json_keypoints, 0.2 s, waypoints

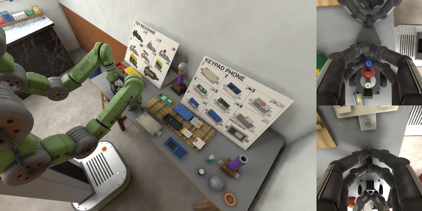R 445 -38 26, 0 31 -95, -100 -2 -1, 0, tips 18 -6 146, 18 7 146, -18 12 146, -18 -11 147. L 441 65 56, 1 -43 -90, -100 -1 0, 0, tips 18 7 144, 18 -5 144, -18 -16 146, -18 14 146. Base. Camera 259 -537 721, 35 47 -81, 79 -61 -1
{"right": {"points": [444.9, -75.4, 139.8, 455.2, -38.1, 25.7, 435.2, -38.5, 25.6], "thumb": [18.4, -6.1, 146.2], "index": [18.4, 6.9, 146.1], "middle": [-18.4, 12.4, 146.4], "ring": [-18.4, -11.4, 146.7]}, "left": {"points": [440.4, 115.9, 164.9, 431.4, 64.6, 56.3, 451.4, 64.8, 56.4], "thumb": [18.5, 6.8, 144.1], "index": [18.4, -4.6, 143.6], "middle": [-18.4, -15.8, 146.4], "ring": [-18.4, 14.2, 146.3]}, "base": [0.0, 0.0, 0.000]}

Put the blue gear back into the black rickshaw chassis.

{"right": {"points": [444.9, -75.0, 138.5, 454.9, -38.0, 24.4, 434.9, -38.3, 24.3], "thumb": [18.4, -4.0, 145.2], "index": [18.4, 3.2, 144.4], "middle": [-18.4, 6.0, 144.2], "ring": [-18.4, -4.8, 144.5]}, "left": {"points": [441.3, 116.1, 165.3, 419.4, 64.5, 56.7, 465.2, 65.0, 56.9], "thumb": [18.5, 26.9, 146.1], "index": [18.4, -25.6, 146.6], "middle": [-18.4, -22.8, 146.4], "ring": [-18.4, 23.2, 146.3]}, "base": [0.1, 0.0, 0.000]}
